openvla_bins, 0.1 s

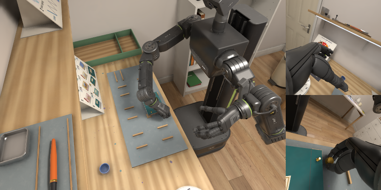R 120 117 1099, 7 64 76, 96 18 -24, 14, tips 12 25 104, 20 52 106, 6 51 105, -8 34 53, -18 33 48. L 185 78 619, -82 6 57, 39 -67 63, 81, tips 13 10 103, 18 -89 104, 3 -90 105, -11 -90 102, -24 -88 86. Base. Camera 946, -7 -64 -76

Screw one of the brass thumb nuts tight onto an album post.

128 125 124 128 128 128 1 128 128 128 128 128 128 128 128 128 128 128 127 128 128 127 128 128 128 128 128 128 255 128 128 128 128 128 128 128 128 128 128 128 128 128 128 128 128 128 128
